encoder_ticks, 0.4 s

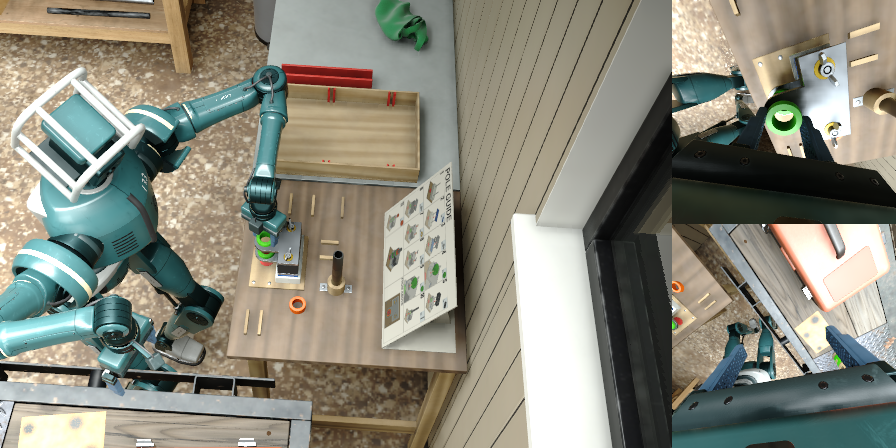R joints -5 127 33 102 -47 103 -150, 342 -338 411, 0 0 -100, 0 -100 0, 110. L joints 101 53 -104 126 -88 82 -27, 359 187 129, 0 0 -100, 99 -17 0, 47. Torso joints 390. Base. Camera 895 -753 1871, -18 51 -84, 92 39 4
1988,3491,2428,3210,1509,3222,344,110,3195,2648,866,3481,1052,2981,1736,47,390,0,0,2048

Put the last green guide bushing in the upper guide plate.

1988,3491,2428,3210,1509,3222,344,110,3190,2649,863,3482,1045,2976,1737,35,390,0,0,2048
